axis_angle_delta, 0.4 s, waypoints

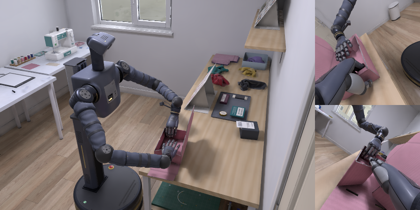R 513 -69 10, -10 45 -89, -4 89 46, 29, tips 50 105 76, 27 144 97, 5 153 102, -17 144 97, -40 123 85. L 455 127 34, -6 0 -100, -7 100 0, 4, tips 16 -41 123, 21 -60 125, 4 -60 124, -12 -60 120, -27 -60 109. Base. Camera 905 -1248 1085, -31 81 -50, 93 36 -1

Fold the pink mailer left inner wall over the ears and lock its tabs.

right position: 0.2 -7.9 5.1; rotation: -0.93 -0.35 -0.09 7.8; gripper: 2.9; thumb: 0.5 0.0 -0.1; index: 0.0 0.0 0.0; middle: 0.0 0.0 0.0; ring: 0.0 0.0 0.0; little: 0.0 -0.1 0.0
left position: 0.0 -0.2 0.6; rotation: -0.12 0.98 -0.14 15.1; gripper: 0.0; thumb: -0.3 -0.4 -0.1; index: -0.1 0.4 -0.1; middle: 0.1 0.4 -0.2; ring: 0.0 -0.1 0.1; little: -0.1 0.1 0.0
base: 0.0 0.0 0.0
